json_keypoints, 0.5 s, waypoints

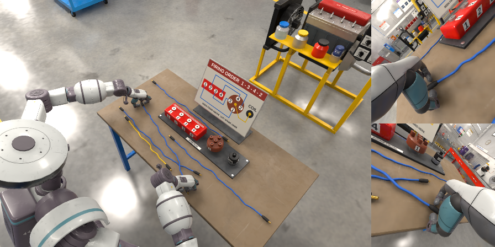R 577 -191 -1, 0 -9 -100, 90 -43 4, 14, tips 24 34 132, 26 83 134, 8 54 93. L 766 490 -1, 6 8 -99, -97 23 -4, 15, tips 24 -33 133, 26 -83 135, 9 -54 93. Base. Camera 173 -640 1369, 41 46 -79, 75 -66 0
{"right": {"points": [576.6, -179.3, 118.2, 561.4, -183.2, -2.0, 592.3, -198.1, -0.5], "thumb": [24.0, 33.8, 132.5], "index": [25.7, 83.0, 134.4], "middle": [8.4, 54.1, 92.9]}, "left": {"points": [758.9, 480.2, 118.5, 749.0, 494.2, -1.5, 782.9, 486.1, -0.2], "thumb": [24.0, -33.5, 132.9], "index": [25.7, -83.1, 134.6], "middle": [8.5, -54.5, 92.9]}, "base": [0.0, 0.0, 0.000]}

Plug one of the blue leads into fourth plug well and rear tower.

{"right": {"points": [577.3, -179.2, 112.3, 565.0, -185.2, -7.7, 589.1, -196.7, -6.6], "thumb": [24.0, 37.8, 133.5], "index": [26.1, 75.6, 135.5], "middle": [8.4, 54.1, 93.1]}, "left": {"points": [760.0, 480.1, 113.8, 753.7, 493.4, -6.0, 779.9, 487.1, -5.1], "thumb": [24.0, -38.5, 133.9], "index": [25.9, -76.5, 135.6], "middle": [8.5, -54.8, 92.7]}, "base": [-0.1, 0.1, 0.000]}
